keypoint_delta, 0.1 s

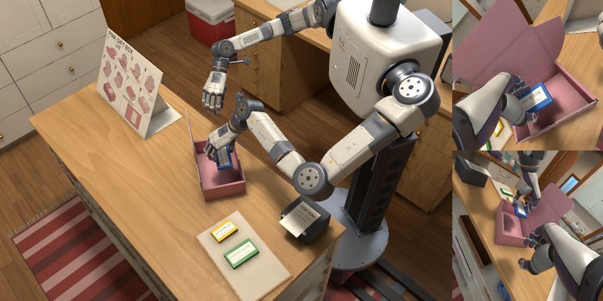R -107 1117 1146, -7 97 -25, -25 -26 -93, 34, tips 15 23 124, 21 71 125, 4 72 125, -12 71 122, -27 74 109. L -96 1123 937, 1 100 1, 99 -1 15, 50, tips 15 -14 124, 21 -79 125, 4 -79 125, -12 -79 122, -28 -75 109. Base. Camera 2092, -6 77 64, 100 7 0

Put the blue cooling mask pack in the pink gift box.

R500500500499499496501501504i500500500m500500500r500500500l500500500 L497540514484500498514500497t500482497i499510499m500506499r500502500l500500500 B500500500
